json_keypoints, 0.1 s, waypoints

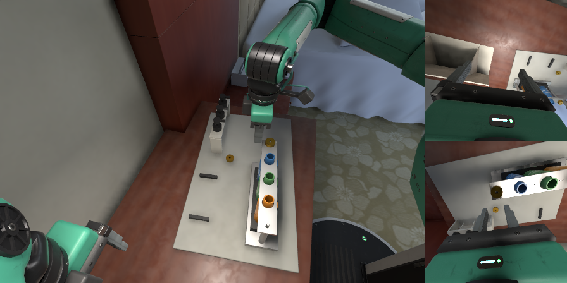R 481 -171 968, -1 0 -100, -9 100 0, 38. L 662 252 1061, 0 0 -100, 0 -100 0, 110. Camera 472 227 1414, 22 -59 -78, -96 -26 -7
{"right": {"points": [481.5, -171.2, 1088.3, 483.0, -199.9, 968.2, 478.1, -142.2, 968.3]}, "left": {"points": [662.8, 251.7, 1181.1, 662.5, 186.9, 1061.0, 662.4, 316.9, 1061.2]}}

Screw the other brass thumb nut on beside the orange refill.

{"right": {"points": [505.0, -173.8, 1071.0, 523.7, -195.4, 950.9, 485.9, -151.5, 951.1]}, "left": {"points": [662.3, 252.3, 1181.8, 662.2, 187.4, 1061.7, 662.1, 317.4, 1061.9]}}
